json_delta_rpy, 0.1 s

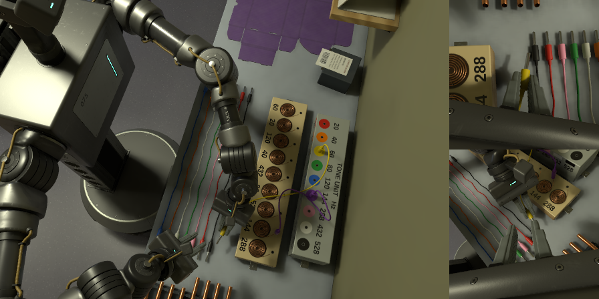R 478 -302 211, 38 55 -74, 82 -57 0, 22. L 533 -231 59, -12 -53 -84, -96 27 -3, 13. Base. Camera 571 -389 1138, -9 35 -93, 97 26 0

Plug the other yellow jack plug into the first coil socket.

{"left": {"position": {"x": 7.3, "y": 23.4, "z": 13.2}, "rotation": {"roll": 2.9, "pitch": -3.2, "yaw": -3.1}, "grip": 0.00}}
